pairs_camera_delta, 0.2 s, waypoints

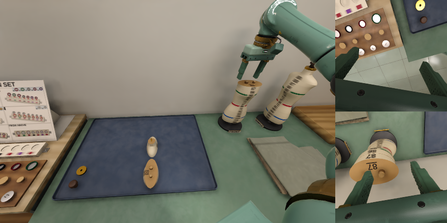R 352 -157 546, -1 74 67, -99 9 -11, 68. L -533 78 308, 0 75 66, 88 31 -36, 110. Base. Camera 580, 0 -75 -66

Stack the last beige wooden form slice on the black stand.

R: position x=-52 y=+33 z=-18 rotation rx=-0.5 ry=-6.7 rz=-6.0 | L: position x=+0 y=+0 z=+0 | base forward=+0 left=+0 turn_left=+0.0
